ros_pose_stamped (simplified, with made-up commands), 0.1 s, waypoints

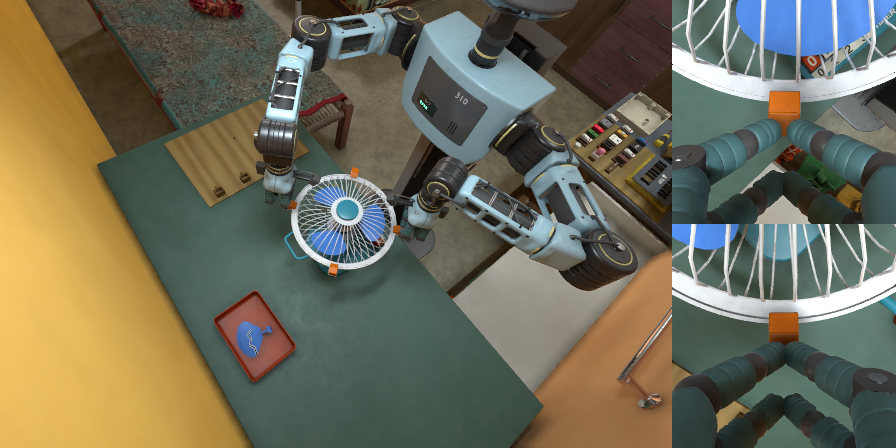R 567 -69 247, 0 0 -100, 76 66 0, 0, tips 19 -5 131, 19 7 131, -19 6 131, -19 -6 131. L 347 185 241, 1 2 -100, -75 -66 -2, 2, tips 18 9 129, 19 -9 130, -19 -5 130, -19 4 130. Base. Camera 776 299 971, -34 -28 -89, -79 60 11
right_pose: {position: {x: 0.5670, y: -0.0691, z: 0.2472}, orientation: {x: 0.415, y: 0.910, z: 0.000, w: 0.002}}
right_gripper: {position: 0.0000}
right_thumb: {thumb_x: 0.0186, thumb_y: -0.0049, thumb_z: 0.1312}
right_index: {index_x: 0.0186, index_y: 0.0072, index_z: 0.1314}
right_middle: {middle_x: -0.0186, middle_y: 0.0061, middle_z: 0.1310}
right_ring: {ring_x: -0.0186, ring_y: -0.0065, ring_z: 0.1309}
left_pose: {position: {x: 0.3467, y: 0.1845, z: 0.2407}, orientation: {x: -0.912, y: 0.411, z: -0.003, w: 0.010}}
left_gripper: {position: 0.0022}
left_thumb: {thumb_x: 0.0185, thumb_y: 0.0091, thumb_z: 0.1293}
left_index: {index_x: 0.0186, index_y: -0.0093, index_z: 0.1298}
left_middle: {middle_x: -0.0186, middle_y: -0.0051, middle_z: 0.1298}
left_ring: {ring_x: -0.0186, ring_y: 0.0039, ring_z: 0.1299}
base: {forward: 0.0000, left: 0.0000, turn_left: 0.000}

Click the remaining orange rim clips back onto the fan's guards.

right_pose: {position: {x: 0.5661, y: -0.0692, z: 0.2384}, orientation: {x: 0.413, y: 0.911, z: 0.002, w: 0.001}}
right_thumb: {thumb_x: 0.0186, thumb_y: -0.0019, thumb_z: 0.1292}
right_index: {index_x: 0.0186, index_y: 0.0008, index_z: 0.1285}
right_middle: {middle_x: -0.0186, middle_y: 0.0007, middle_z: 0.1289}
right_ring: {ring_x: -0.0186, ring_y: -0.0012, ring_z: 0.1289}
left_pose: {position: {x: 0.3470, y: 0.1846, z: 0.2381}, orientation: {x: -0.912, y: 0.411, z: -0.001, w: 0.006}}
left_gripper: {position: 0.0000}
left_thumb: {thumb_x: 0.0185, thumb_y: -0.0183, thumb_z: 0.1109}
left_index: {index_x: 0.0186, index_y: 0.0308, index_z: 0.0957}
left_middle: {middle_x: -0.0186, middle_y: 0.0343, middle_z: 0.0943}
left_ring: {ring_x: -0.0186, ring_y: -0.0356, ring_z: 0.0934}
base: {forward: -0.0001, left: 0.0008, turn_left: 0.000}
